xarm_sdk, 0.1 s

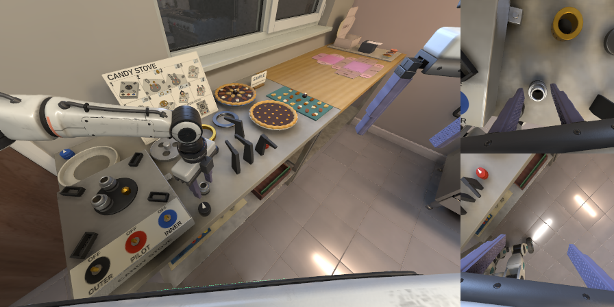R 360 -370 282, 0 0 -100, -34 -94 0, 128. L 406 67 34, 0 0 -100, 85 -53 0, 55. Base. Camera 148 -5 494, 65 -5 -76, -7 -100 0
right.set_servo_cartesian([360.3, -370.0, 282.0, -179.9, -0.1, -19.8])
right.set_gripper_position(850)
left.set_servo_cartesian([405.6, 66.9, 33.7, -179.9, 0.2, 58.2])
left.set_gripper_position(363)
base.move(0.0, 0.0, 0.0)

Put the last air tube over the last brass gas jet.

right.set_servo_cartesian([360.5, -370.3, 281.8, -179.9, -0.1, -19.8])
left.set_servo_cartesian([406.2, 66.8, 24.1, -179.9, 0.3, 58.2])
